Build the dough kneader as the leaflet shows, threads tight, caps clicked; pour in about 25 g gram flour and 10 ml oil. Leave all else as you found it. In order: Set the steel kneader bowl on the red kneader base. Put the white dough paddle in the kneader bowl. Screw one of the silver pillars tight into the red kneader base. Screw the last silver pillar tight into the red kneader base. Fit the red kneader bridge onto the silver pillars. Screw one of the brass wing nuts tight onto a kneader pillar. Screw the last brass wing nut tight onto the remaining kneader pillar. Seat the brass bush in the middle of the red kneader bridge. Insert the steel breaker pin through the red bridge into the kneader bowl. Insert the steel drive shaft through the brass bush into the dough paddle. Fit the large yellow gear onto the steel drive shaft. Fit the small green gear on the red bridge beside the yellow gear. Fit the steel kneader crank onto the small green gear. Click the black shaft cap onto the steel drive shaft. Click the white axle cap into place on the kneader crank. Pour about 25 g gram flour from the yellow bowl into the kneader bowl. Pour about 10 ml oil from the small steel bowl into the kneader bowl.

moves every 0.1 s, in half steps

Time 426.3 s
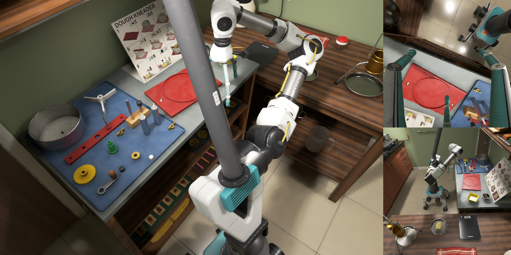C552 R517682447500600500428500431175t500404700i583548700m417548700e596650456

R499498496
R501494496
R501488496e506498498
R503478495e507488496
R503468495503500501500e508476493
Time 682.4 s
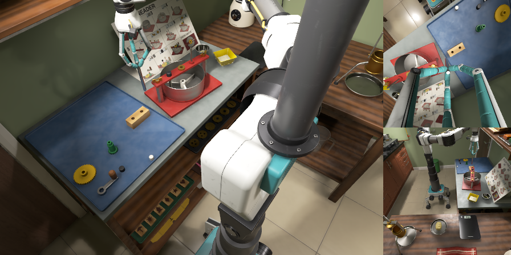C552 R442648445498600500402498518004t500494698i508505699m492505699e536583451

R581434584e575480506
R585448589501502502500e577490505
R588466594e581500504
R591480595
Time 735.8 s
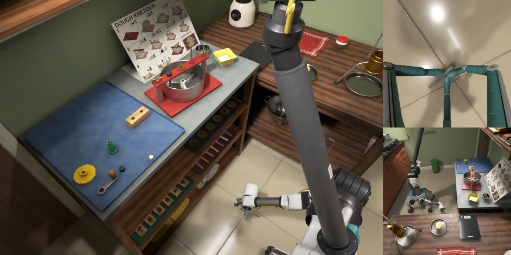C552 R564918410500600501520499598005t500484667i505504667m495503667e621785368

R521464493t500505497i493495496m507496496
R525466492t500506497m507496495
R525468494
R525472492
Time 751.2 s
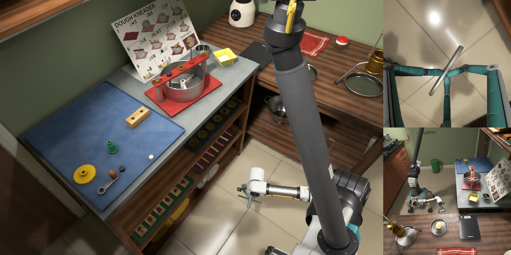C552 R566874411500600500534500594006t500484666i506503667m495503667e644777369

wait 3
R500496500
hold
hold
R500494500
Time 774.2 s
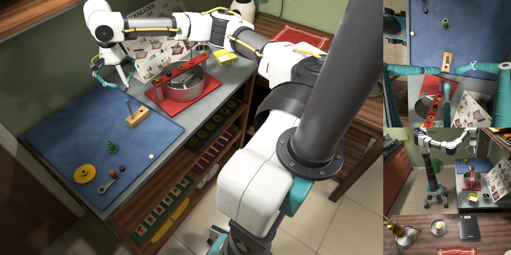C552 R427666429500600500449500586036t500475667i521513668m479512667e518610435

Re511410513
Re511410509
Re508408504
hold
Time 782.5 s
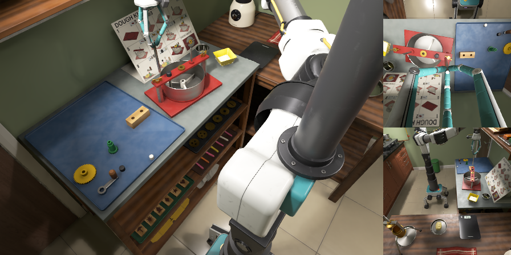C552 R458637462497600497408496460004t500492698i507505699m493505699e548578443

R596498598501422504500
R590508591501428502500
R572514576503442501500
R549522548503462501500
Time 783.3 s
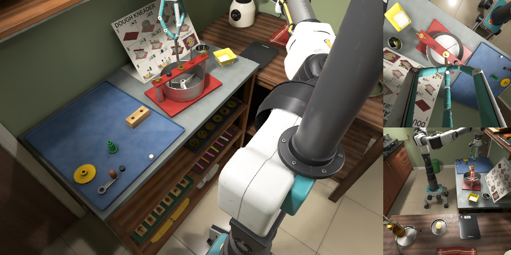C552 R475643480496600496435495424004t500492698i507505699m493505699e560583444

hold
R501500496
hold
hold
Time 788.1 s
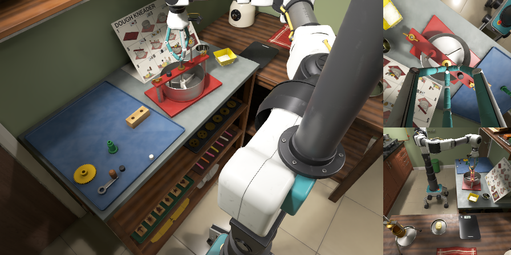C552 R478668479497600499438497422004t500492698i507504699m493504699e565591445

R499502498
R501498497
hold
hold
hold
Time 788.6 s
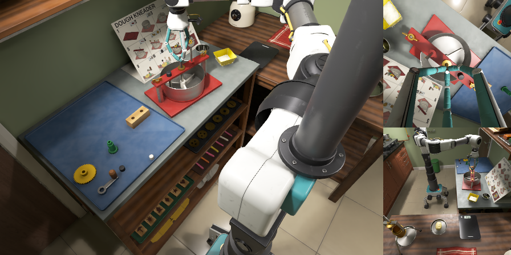C552 R478668479497600499438497422004t500492698i507504699m493504699e565591445

R501504496
R501512496500502500500
R501518496
R501520497
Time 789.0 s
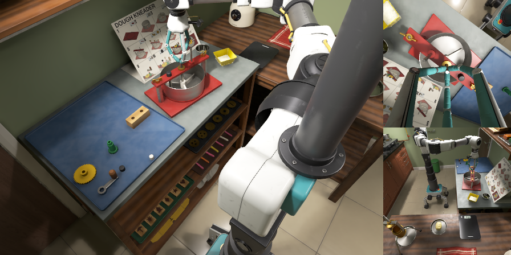C552 R478670479497600499438497422004t500492698i507504699m493504699e565592445

R499520498
R499516498
R499510496
hold
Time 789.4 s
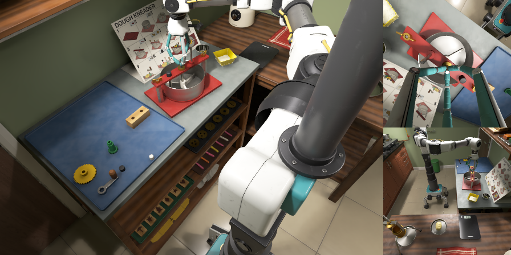C552 R477674479497600499437497422004t500492698i507504699m493504699e565593445

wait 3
Rt500511497i482490492m518490492
R501496497t500500501i500500501m500500501
Rt500499500i501500500m499500500
R501494497t500499499i501501499m499501499
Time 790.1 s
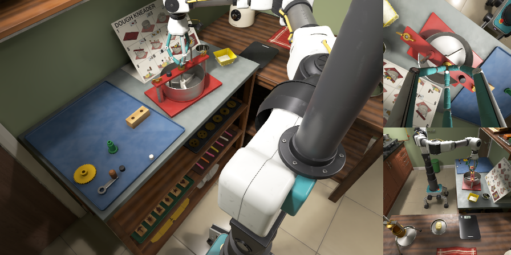C552 R477673479497600499437497422008t500490699i509505700m491505700e565593445

R501482497t500499499i501501499m499501499
R501466496t500498500i502501500m498501500
R498444492500500500500t500491500i508504500m492504500
R494434487t500486501i512507501m488507501
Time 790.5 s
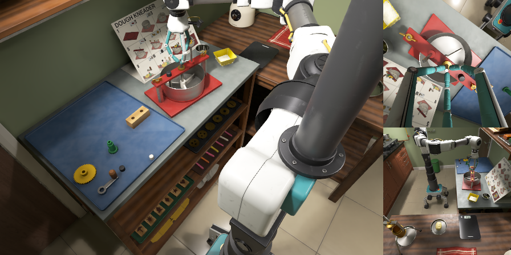C552 R478670479497600499437497422016t500485699i512507699m487507699e565592445

R478444469500502500500
R460470447500504500500m495503500
R440496422499506498500t500498500i502501500
R426514406499508498500
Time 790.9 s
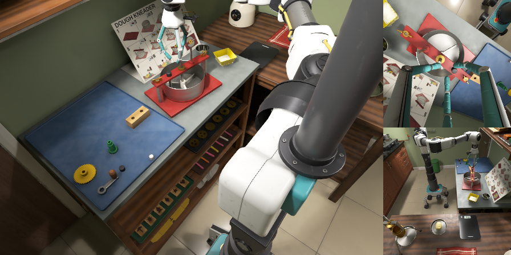C552 R474663474497600499436497423038t500475699i522513700m478513700e562591445

R418522394499510498500
R417526390500510500500
R417526390500510500500
R417526390500510500500
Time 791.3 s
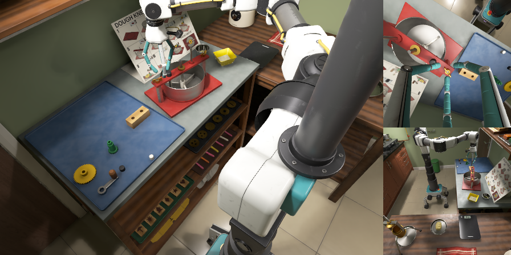C552 R459668455498600499432498427039t500474699i522513700m478513699e551592445

R415526390500510500500e420488492
R415526390500510500500
R415524390500510500500
R416526388500510500500
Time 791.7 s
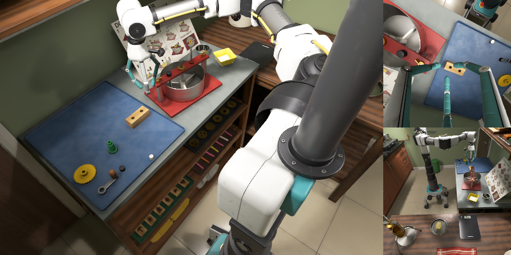C552 R444672437499600499428498431039t500474699i522513700m478513699e537591443

R417526390500508500500e408514474
R415526390500508500500e406512469
R415526390500510500500e404512463
R415526390500510500500e407514458
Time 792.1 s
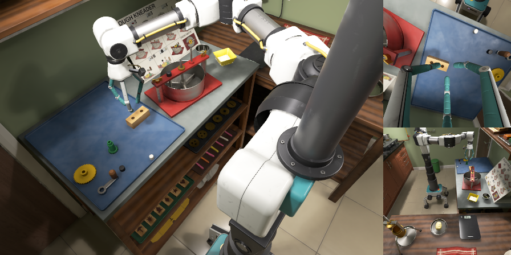C552 R430677419499600499424499435039t500474699i522513700m478513699e520593438

R417526390501510502500
R417526390501508502500
R417526390500510500500
R416526392500510500500e403522432
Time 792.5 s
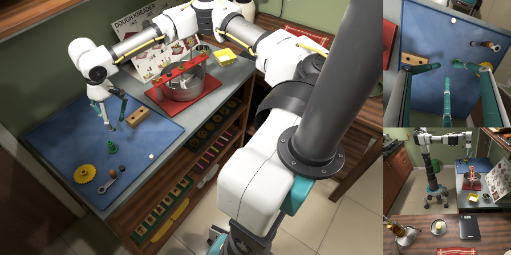C552 R418681404499600499421499439039t500474699i522513700m478513699e504597429

R416526392500510500500e408520426
R417526390501510502500e410518421
R417524390501510502500
R418526392501510502500
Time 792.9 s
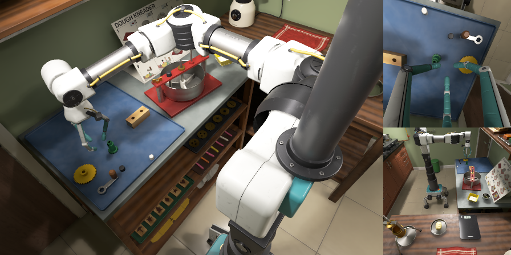C552 R402687384500600499417499444039t500474699i522513700m478513699e488600415

R424530400500508500500
R433534414500506500500
R456538440500504500500
R475536466
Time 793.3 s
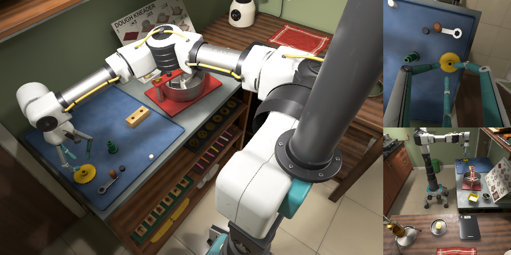C552 R390692369500600499415500447039t500474699i522513700m478513699e476605400

R492528488501502502500e493512483
R499514496
hold
hold
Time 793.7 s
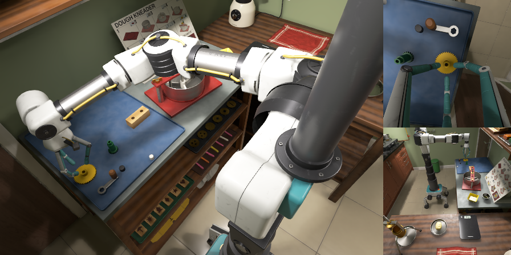C552 R389696368500600500414499448039t500474699i522513700m478513699e475606398

hold
hold
R501498497
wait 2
R501510497
R502524499
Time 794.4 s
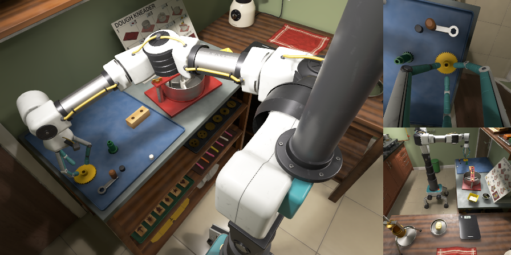C552 R389696368499600500415499448039t500474699i522513700m478513699e475606398

R502544499
R502556499
R501552497
R501540497
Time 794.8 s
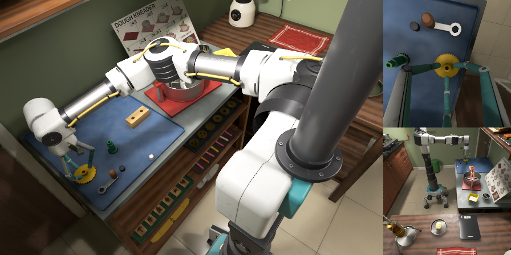C552 R389705368500600499414499448039t500474699i522513700m478513699e475611397

hold
R501508497
hold
hold
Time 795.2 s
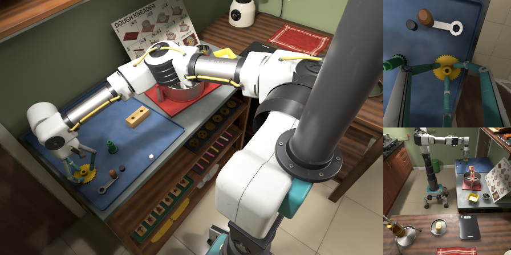C552 R389708368500600500415499448039t500474699i522513700m478513699e475613396

hold
Rt500502500i497499500m502499500
Rt500508500i493496500m507496500
Rt500512500i490494500m510494500
Rt500503500i499499500m501500500
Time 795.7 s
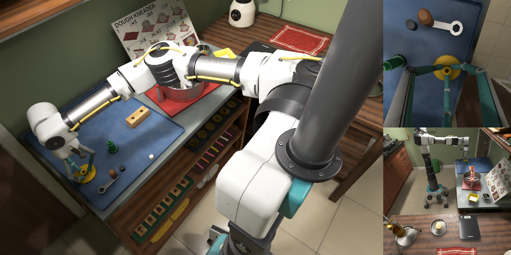C552 R389708368500600500414499448021t500483699i514508700m485508700e475613396

Rt500507498i490494497m510495497
Rt500515495i480488492m520488492
Rt500522492i472484488m528484488
Rt500522492i473485488
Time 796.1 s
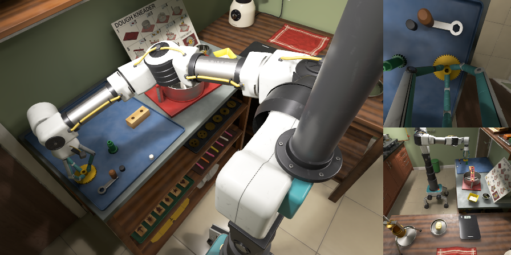C552 R389708368500600500414499448016t500486698i512507699m488508698e475613396

Ri472485487m527484488
Rt500521492i472484487m527483487
R501496497i471484486m528483486
R502484499t500522491i471483486m529483486
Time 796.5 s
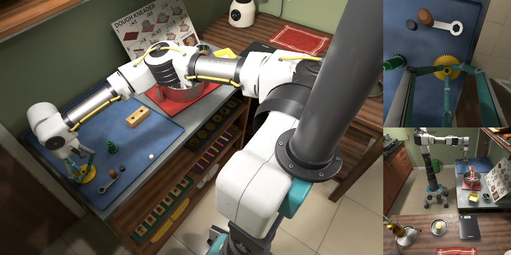C552 R389708368500600499414499448015t500486698i512507699m488507698e475613396

R505466503500498500500t500523491i470483485
R516446518500490500500i469482485m530482485
R533430538500480500500i468482484m531481484e528456554
R551422563500470500500t500523491e548448579
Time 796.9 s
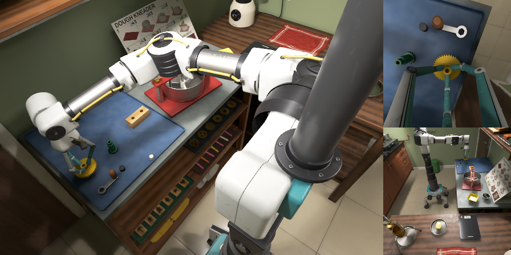C552 R391701371499600500417499444015t500486698i512507699m488508698e477609401

R567418580500464500500t500524490i467481483m532480483e562446590
R574422590499460498500e575452592
R578426595497458499500e583456589
R581438598497456499500e583464583
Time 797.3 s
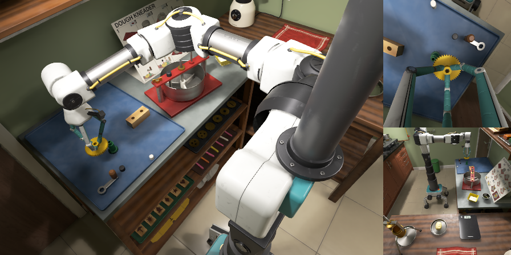C552 R403688385499600499431499428015t500486698i512507699m488508698e489600417

R584444599499456498500e587468577
R585452603499456498500e589472570
R587456603499458498500e594474565
R586460605499458498500
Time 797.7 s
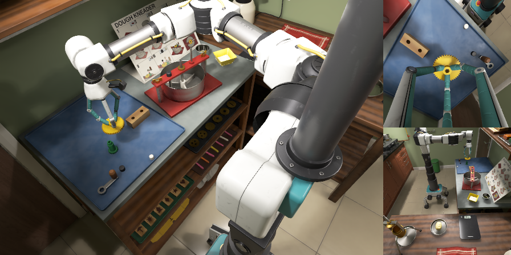C552 R418679405500600498454498411015t500486698i512507699m488508698e505595430

R587462605500458500500
R587462605500456500500
R587462605498456501500
R586460605497456499500e595484535
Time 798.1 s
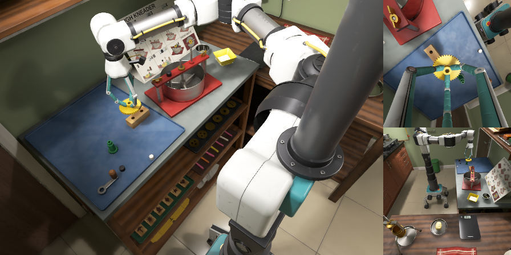C552 R433673423500600497478497403015t500486698i512507699m488508698e522593438

R586462605499458498500e591484530
R586462605500458500500e589486524
R587464605500458500500e588490520
R587460605500456500500e583490516
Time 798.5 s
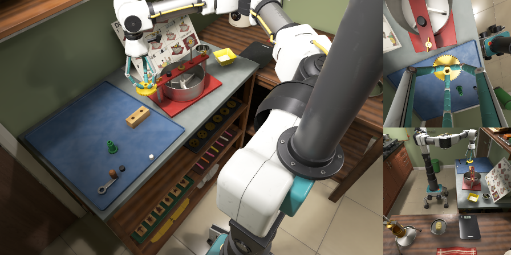C552 R447667441500600496502496400015t500486698i512507699m488508698e538590443

R586460605500456500500e581494512
R587460605500456500500
R585462603498458501500t500523491
R580468594500462500500e556492503
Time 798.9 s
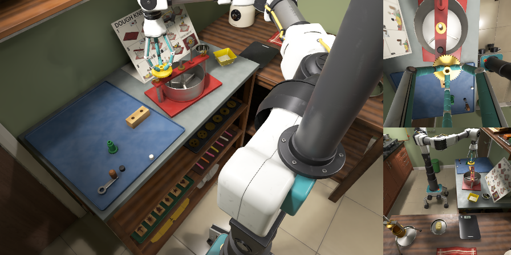C552 R462661459501600496526496404015t500486698i512507699m488508698e551589445

R568476581500466500500
R547492555500476500500
R526508530500486500500
R511516509
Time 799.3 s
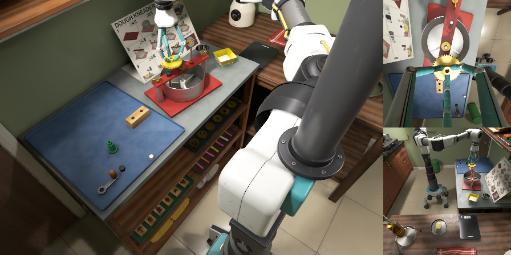C552 R470661468501600495539495408015t500486698i512507699m488508698e557588445

R503512501
R499506498
hold
R501502496
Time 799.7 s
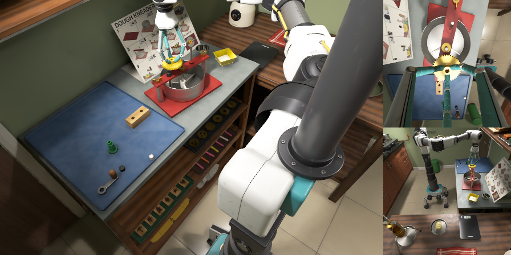C552 R470662469501600495539495408015t500486698i512507699m488508698e557589445

hold
hold
hold
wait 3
R509500508
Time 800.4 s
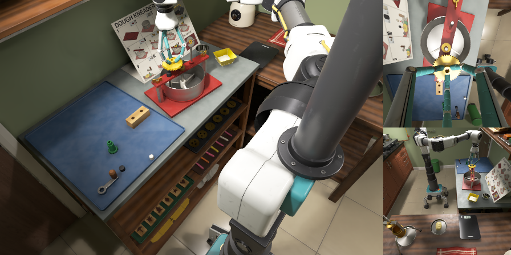C552 R470663469501600496539495408015t500486698i512507699m488508698e557590445

R516502518502500499500
R528506537t500523492m533481483
R536510547503502497500
R538510547
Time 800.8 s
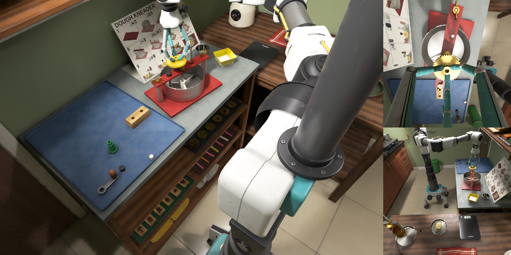C552 R473664474502600496539496408015t500486698i512507699m488508698e559590445

R530508537503502497500
R519506521
R509504508
R502504499
